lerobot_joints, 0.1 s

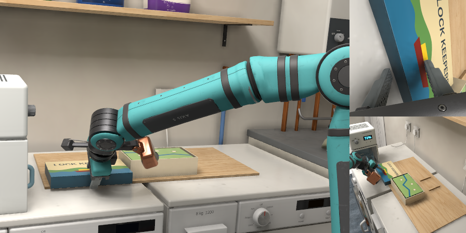R joints -32 4 110 133 -45 -13, 722 280 39, 66 -20 -72, 69 -20 69, 53. Base. Camera -343 864 428, 77 -62 -17, -62 -78 6
{"j1.pos": -32.3, "j2.pos": 3.8, "j3.pos": 109.7, "j4.pos": 132.7, "j5.pos": -45.2, "j6.pos": -13.1, "grip.pos": 48, "forward.pos": 0.0, "left.pos": 0.0, "turn_left.pos": 0.0}

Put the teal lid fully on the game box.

{"j1.pos": -32.0, "j2.pos": 4.4, "j3.pos": 110.2, "j4.pos": 130.7, "j5.pos": -44.0, "j6.pos": -11.2, "grip.pos": 46, "forward.pos": 0.0, "left.pos": 0.0, "turn_left.pos": 0.0}
